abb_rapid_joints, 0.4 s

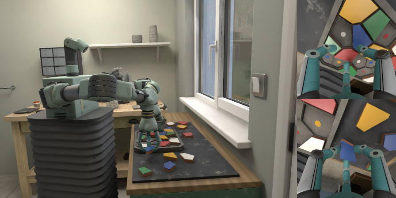R joints 102 31 -111 107 -110 87 -54, 471 -134 65, 0 0 -100, 21 -98 0, 38, tips 0 -25 147, 24 15 146, -23 13 146. L joints 86 38 -87 115 -130 112 28, 443 150 73, 0 0 -100, 98 -22 0, 58, tips 0 37 146, 32 -18 146, -32 -18 147. Torso joints 331. Base. Camera 677 -1081 456, -20 97 -16, 98 20 -4
T_ROB_R: MoveAbsJ [101.7,31.1,-110.7,107.4,-110.1,86.9,-53.5], vmax, fine, tool0;
T_ROB_R: g_MoveTo 37.5;
T_ROB_R: Set_thumb [0.0,-24.8,146.5];
T_ROB_R: Set_index [24.5,15.0,146.5];
T_ROB_R: Set_middle [-23.2,13.4,146.2];
T_ROB_L: MoveAbsJ [85.7,37.7,-86.9,115.0,-129.6,111.6,28.0], vmax, fine, tool0;
T_ROB_L: g_MoveTo 58.0;
T_ROB_L: Set_thumb [0.0,37.1,146.3];
T_ROB_L: Set_index [32.2,-18.2,146.2];
T_ROB_L: Set_middle [-32.1,-18.3,146.7];
Set_torso [331.0];
Set_base [0.0,0.0,0.0];

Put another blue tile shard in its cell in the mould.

T_ROB_R: MoveAbsJ [100.2,19.8,-107.6,90.6,-107.4,90.7,-42.4], vmax, fine, tool0;
T_ROB_R: g_MoveTo 22.2;
T_ROB_R: Set_thumb [0.0,-14.3,142.5];
T_ROB_R: Set_index [11.0,5.4,140.5];
T_ROB_R: Set_middle [-10.1,6.5,141.2];
T_ROB_L: MoveAbsJ [87.1,45.9,-88.4,107.3,-127.3,109.2,16.0], vmax, fine, tool0;
T_ROB_L: g_MoveTo 57.8;
T_ROB_L: Set_thumb [0.0,37.2,146.3];
T_ROB_L: Set_index [31.8,-17.9,146.1];
T_ROB_L: Set_middle [-31.9,-17.8,146.7];
Set_base [-0.1,-0.1,0.0];
